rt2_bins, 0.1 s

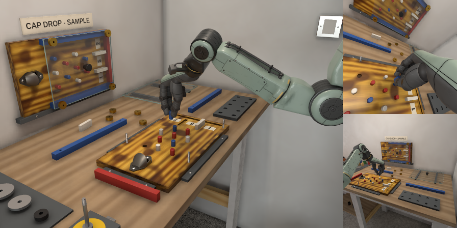R 444 401 103, 2 3 -100, 97 23 3, 2, tips 20 45 149, 31 69 150, 8 65 149, -14 51 68. Base. Camera -375 684 455, 87 -30 -39, -32 -95 0

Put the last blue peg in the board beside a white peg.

0 119 145 127 128 129 125 255 128 128 128 128 128 128 128 128 128 128 128 128 128 128 128
